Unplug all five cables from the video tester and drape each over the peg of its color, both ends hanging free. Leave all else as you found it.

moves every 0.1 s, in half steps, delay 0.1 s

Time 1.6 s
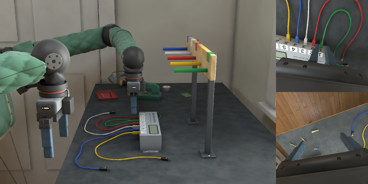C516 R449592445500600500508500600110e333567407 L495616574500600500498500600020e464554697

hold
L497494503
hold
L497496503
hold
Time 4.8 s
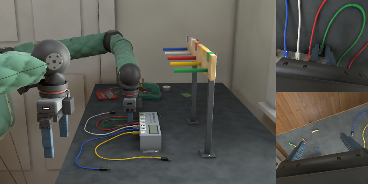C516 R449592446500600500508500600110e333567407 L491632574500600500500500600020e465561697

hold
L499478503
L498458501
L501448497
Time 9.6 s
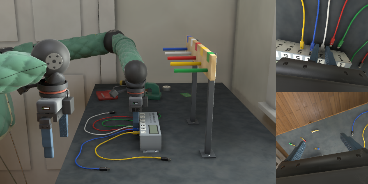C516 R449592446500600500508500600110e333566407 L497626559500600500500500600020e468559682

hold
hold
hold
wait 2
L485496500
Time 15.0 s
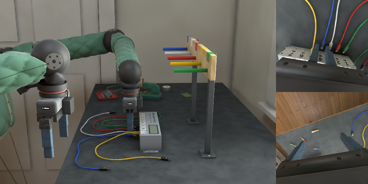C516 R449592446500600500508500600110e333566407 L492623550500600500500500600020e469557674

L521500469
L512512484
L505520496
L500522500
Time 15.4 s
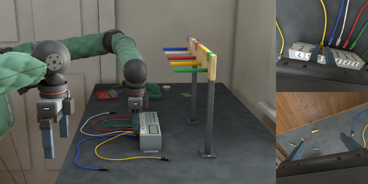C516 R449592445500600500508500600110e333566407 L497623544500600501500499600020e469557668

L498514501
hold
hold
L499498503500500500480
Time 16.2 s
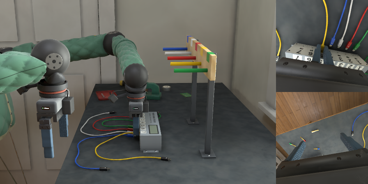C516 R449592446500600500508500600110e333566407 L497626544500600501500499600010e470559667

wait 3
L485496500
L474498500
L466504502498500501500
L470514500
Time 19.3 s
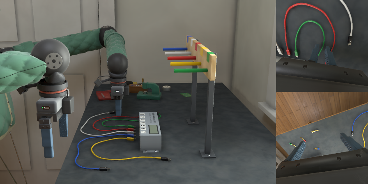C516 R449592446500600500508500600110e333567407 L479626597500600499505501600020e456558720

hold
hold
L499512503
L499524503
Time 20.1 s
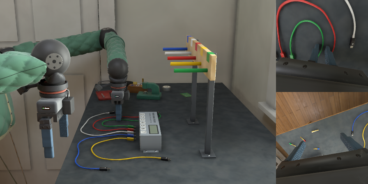C516 R449592446500600500508500600110e333567407 L479632597500600500505500600020e457561720

hold
hold
L499500503500500500480
hold
hold
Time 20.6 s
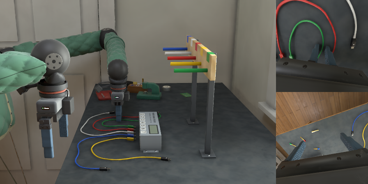C516 R449592446500600500508500600110e333567407 L479632597500600500505500600020e457561720

hold
hold
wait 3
L498488501500498500500
L498476501498494501500
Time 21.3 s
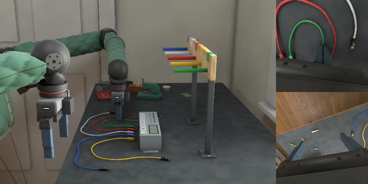C516 R449592446500600500508500600110e333567407 L479632597500600500505500600003e457561720

L498460501496490500500
L498448501496486500500
L498432501496484500500e494468501
L498420501496480500500
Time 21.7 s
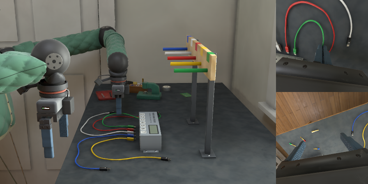C516 R449592446500600500508500600110e333567407 L479622596500600497495503600003e455556722

L500402500493476499500
L500392500493474499500
L501386497493472499500e487452501
L502382495490468498500e487448495
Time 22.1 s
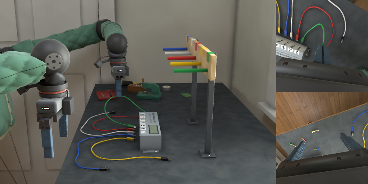C516 R449592446500600500508500600110e333567407 L479603596501600493479507598003e453550723

L503388488490468498500e489450490
L505388482492468497500e492450482
L510394474491468495500e496450471
L513402466491466495500e498450461
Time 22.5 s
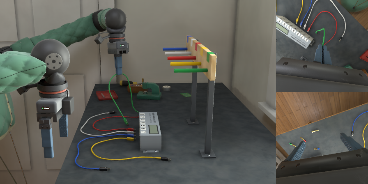C516 R449592446500600500508500600110e333567407 L480579592506599488457514589003e449537723

L519408453491464495500e504448448
L521418443492464492500
L525428432492464492500
L530438424492464492500
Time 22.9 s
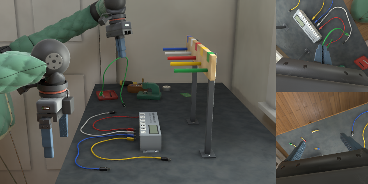C516 R449592446500600500508500600110e333566407 L485561581514598485436521574003e448525714

L535452415492464492500
L534464409493466490500e512464399
L536474403493468490500e511466390
L537480401493468490500e510474384
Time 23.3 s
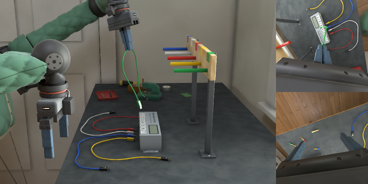C516 R449592446500600500508500600110e333566407 L493552562523596485420527554003e450516696

L540488397494468492500e512482377
L539492395496470491500
L540494397496470491500
L541496399496472491500
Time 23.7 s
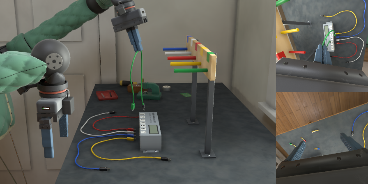C516 R449592445500600500508500600110e333566407 L503550537532594489411534530003e451510665

L544496402498472490500
L547498403498472490500
L554498413498476490500
L561500425498480490500
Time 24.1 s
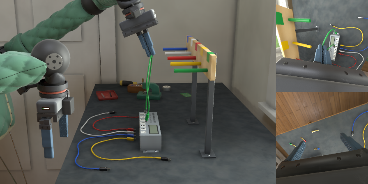C516 R449592445500600500508500600110e333566407 L512549518538592494409539513003e450510645

L570504441499482492500
L572508451499484494500
L572510464500490496500
L564512476500494496500
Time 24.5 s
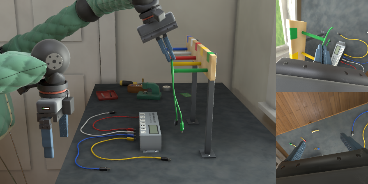C516 R449592446500600500508500600110e333566407 L527551505542591499409542502003e448516622

L556510489500496496500
L545510498
L535510504499500498500
L522510506
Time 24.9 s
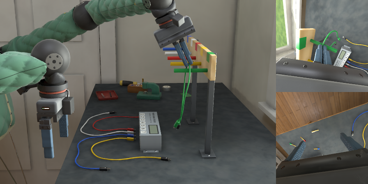C516 R449592446500600500508500600110e333566407 L538553502544590501410544499003e447523609

hold
L500500504
hold
hold
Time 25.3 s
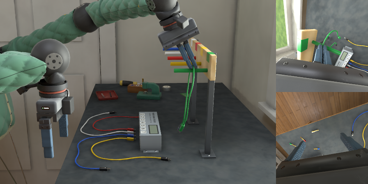C516 R449592446500600500508500600110e333566407 L540555502544590500410544499003e447525608

hold
hold
L499500503500500500510
hold
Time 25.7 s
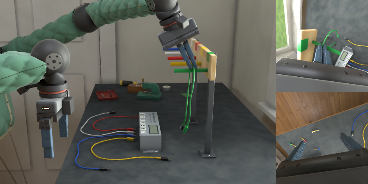C516 R449592446500600500508500600110e333566407 L540555502544590500410544499003e447525608

hold
L495504502
hold
hold
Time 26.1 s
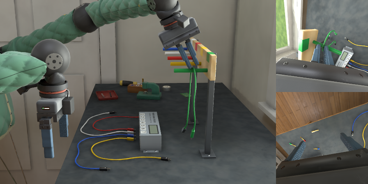C516 R449592446500600500508500600110e333566407 L541554502544590500410544499012e447525607

hold
hold
hold
hold
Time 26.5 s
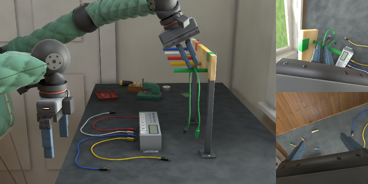C516 R449592446500600500508500600110e333566407 L541554502544590500410544499012e447525607

hold
L486482504500494504508
L472462506501490508500
L438466508500486509500
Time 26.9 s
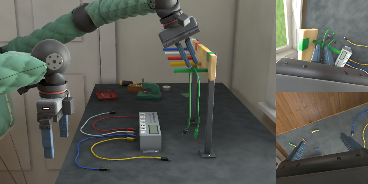C516 R449592445500600500508500600110e333566407 L539552502542591502409542497018e446525607

L405488513499482512500
L396514517499480512500e503482527
L399538514497478514500e505494522
L411560511497480514500
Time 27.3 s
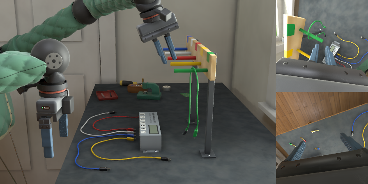C516 R449592446500600500508500600110e333566407 L521552504535593506408536484020e445517614

L419576509497480514500
L430584511497480514500
L432588510495480513500
L437588510495480513500
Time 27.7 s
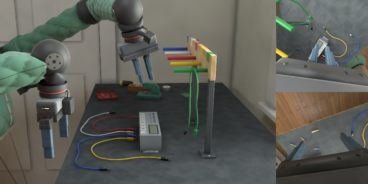C516 R449592445500600500508500600110e333566407 L505569506525596508408526470020e449518622

L435588511497482512500
L437586510496482511500
L436586508494482511500
L436586508494482511500
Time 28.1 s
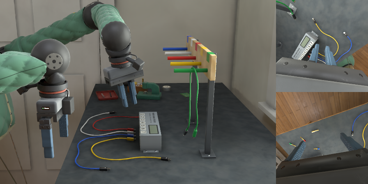C516 R449592446500600500508500600110e333566407 L491588508516598508412518456020e454524627

L436588508494480511500
L439584509494480511500e518544501
L439588509494482511500e518546501
L440584507493482510500
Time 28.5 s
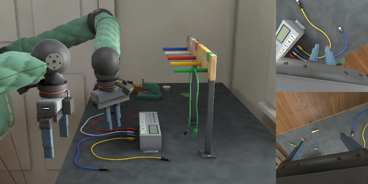C516 R449592446500600500508500600110e333566407 L478607509507600505418509443020e458531631

L438584508491482510500
L450566506492486508500
L466546506496490506500
L480522504497494503500
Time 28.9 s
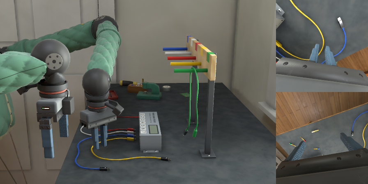C516 R449592446500600500508500600110e333566407 L467624510501600501425501434020e462539633

hold
hold
hold
L499512503
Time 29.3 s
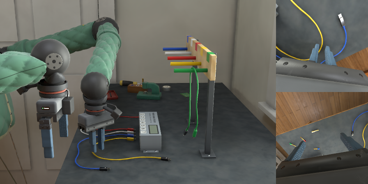C516 R449592446500600500508500600110e333566407 L466626510500600500426500433020e462541634

L499524503
L499526503
L499520503
L499512503
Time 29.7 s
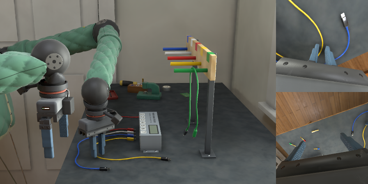C516 R449592446500600500508500600110e333566407 L466631510500600500426500433020e463543633

L499504503
hold
L498500501500500500480
hold
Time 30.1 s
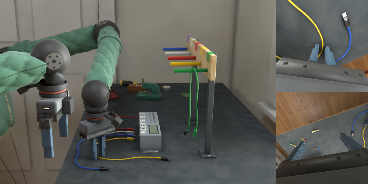C516 R449592446500600500508500600110e333566407 L466632510500600500426500433020e463544633

hold
hold
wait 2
L499488503500502500500
L501476502500504500500
